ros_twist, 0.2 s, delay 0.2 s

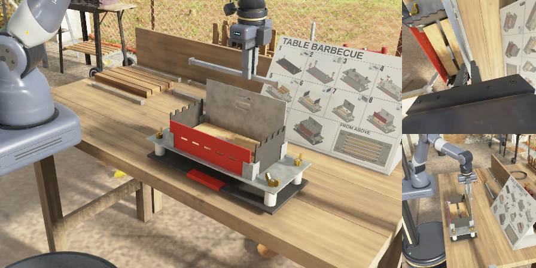R 404 -449 250, 3 0 -100, 100 0 3, 11. Base. Camera -437 -985 582, 69 56 -45, 64 -77 2

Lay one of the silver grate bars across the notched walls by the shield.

twist: {linear: {x: -0.045, y: -0.056, z: -0.101}, angular: {x: -0.01, y: -0.28, z: 0.00}}
gripper: {position: 0.000}
cmd_vel: {linear: {x: 0.000, y: 0.000}, angular: {z: 0.00}}
